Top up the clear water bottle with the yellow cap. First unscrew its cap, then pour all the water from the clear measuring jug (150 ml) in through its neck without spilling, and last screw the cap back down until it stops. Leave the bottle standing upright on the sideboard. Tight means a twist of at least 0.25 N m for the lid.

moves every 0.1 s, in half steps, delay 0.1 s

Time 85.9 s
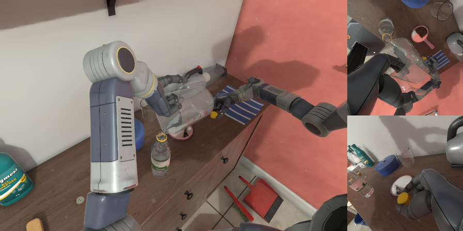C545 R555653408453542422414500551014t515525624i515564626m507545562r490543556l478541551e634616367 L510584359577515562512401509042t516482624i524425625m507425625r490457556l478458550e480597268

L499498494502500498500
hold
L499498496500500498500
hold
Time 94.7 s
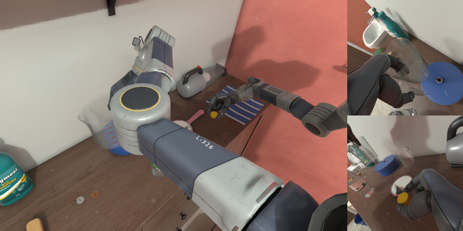C545 R555653408453542422414500552014t516525624i515564626m507545562r490543556l478541551e634616367 L465617371501600501588498547042t514481624i524425626m507424626r490457556l478458550e489561305

L409496447499506504500
L408494449500506502500t505467490e461494451
L410496449500506500500e466492456
L419504455500506500500e474502464
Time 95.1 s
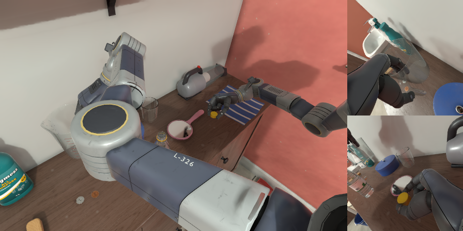C545 R555653408453542422414500551014t516525624i515564626m507545562r490543556l478541551e634616367 L444617360501600500590499543042t515482624i524425626m507425626r490457556l478458550e479561293

L432518462500506502500e483512474
L453538472e491516482
L471556482
L487566493
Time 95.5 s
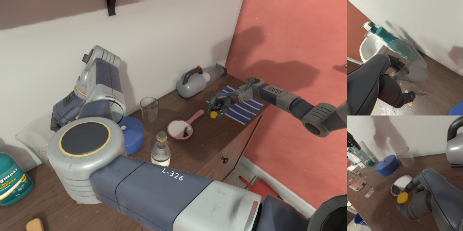C545 R555653408453542422414500551014t516525624i515564626m507545562r490543556l478541551e635617367 L432627354500600500591500541042t515482624i524425626m507425626r490457556l478458550e476564288

L498572498500502500500
L502566498
L500552498502500502500
L500536498
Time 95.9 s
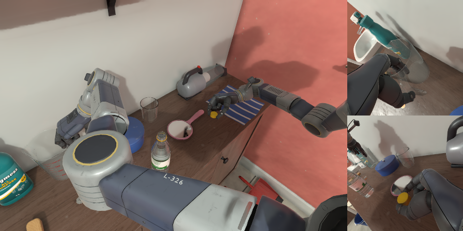C545 R555653408453542422414500551014t516525624i515564626m507545562r490543556l478541551e635617367 L432640354501600500592499540042t515482624i524425626m507425626r490457556l478458550e479572290

L501522496
L502512498
Rt501517496 L502506498
hold
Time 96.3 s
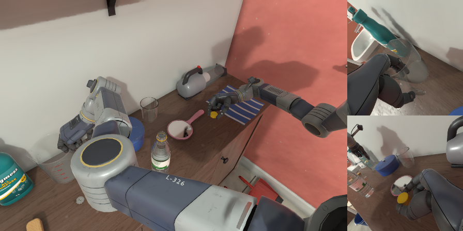C545 R555653408453542422414500551014t516525624i515564626m507545562r490543556l478541551e635617367 L432644354500600500592500540042t515482624i524425626m507425626r490457556l478458550e480574291

hold
hold
hold
hold
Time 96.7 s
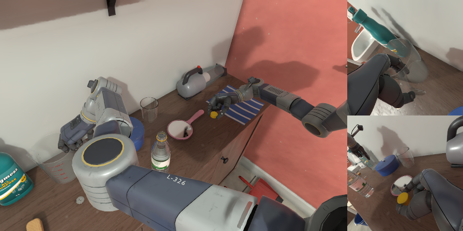C545 R555653408453542422414500551014t516525625i515564625m507545562r490543556l478541551e635617367 L432644354500600500592500540042t515482624i524425626m507425626r490457556l478458550e480575291

hold
hold
hold
L501496496
